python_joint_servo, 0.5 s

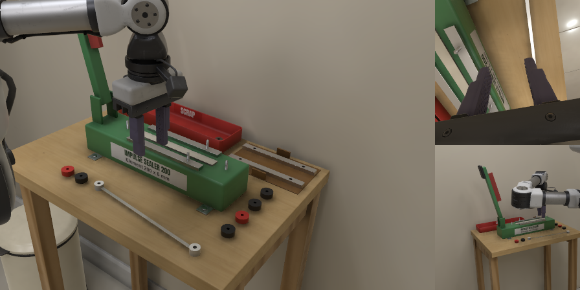R joints -70 94 80 128 81 95 46, 613 38 123, 1 0 -100, -97 25 -1, 42. Torso joints 596. Base. Camera 76 -327 487, 79 36 -49, 43 -90 5
arm.servo_j([-1.223, 1.640, 1.399, 2.233, 1.418, 1.661, 0.797])
arm.gripper.move(0.042)
torso.move(0.596)
base.move(0.000, 0.000, 0.000)

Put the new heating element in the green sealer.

arm.servo_j([-1.282, 1.601, 1.452, 2.401, 1.463, 1.626, 0.710])
